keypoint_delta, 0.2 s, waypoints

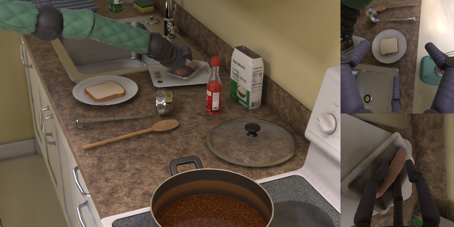R 57 821 1791, 45 58 68, 33 -81 49, 38. L -361 598 1726, 46 64 -61, -67 -20 -72, 102. Camera 869, 0 49 87, 100 0 0

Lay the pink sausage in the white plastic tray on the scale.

R493478491 L500500500500500500500500500
